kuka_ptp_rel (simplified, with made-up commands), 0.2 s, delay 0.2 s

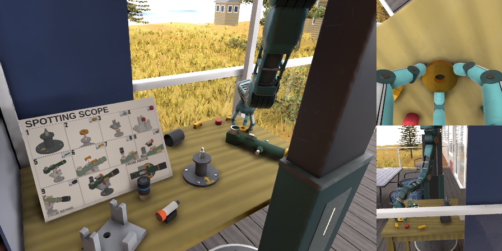R joints 35 15 70 -21 -49 -147, 426 -280 15, 0 0 -100, -51 86 0, 49, tips 0 -33 152, 29 17 152, -29 17 152. Torso joints 792. Base. Camera -353 573 589, 74 -49 -46, -54 -84 4

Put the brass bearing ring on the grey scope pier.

PTP_REL {A1 -0.01, A2 -0.80, A3 5.48, A4 1.28, A5 -4.37, A6 -2.04}
GRIP(34.5)
